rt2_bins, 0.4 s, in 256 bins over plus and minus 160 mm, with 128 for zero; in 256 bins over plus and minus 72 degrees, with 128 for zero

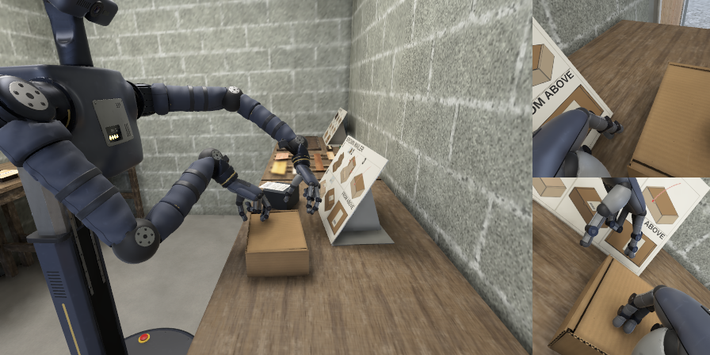R 458 85 86, 4 0 -100, 100 5 4, 39, tips 15 21 125, 24 74 125, 6 76 125, -10 40 64, -21 39 58. L 600 167 93, -37 -30 -88, -74 67 9, 94, tips 15 7 124, 23 -102 126, 6 -103 125, -10 -40 66, -21 -39 60. Base. Camera 591 -717 475, -10 95 -31, 99 9 -4

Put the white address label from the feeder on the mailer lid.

0 140 110 148 128 128 146 178 129 132 127 128 127 128 128 126 127 128 128 127 128 128 127 116 158 151 125 113 135 119 128 114 128 129 141 128 128 141 128 128 128 128 128 128 128 128 128 128
